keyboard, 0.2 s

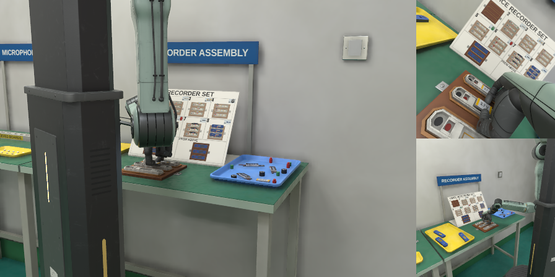R -182 376 1418, 1 100 3, 43 -3 90, 6, tips 23 37 128, 24 71 131, 8 53 78, -13 50 69. Base. Camera 399, 0 19 98, 100 -1 0

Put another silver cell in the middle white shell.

> f1 s1 thumb 0 -3 1 index 0 3 1
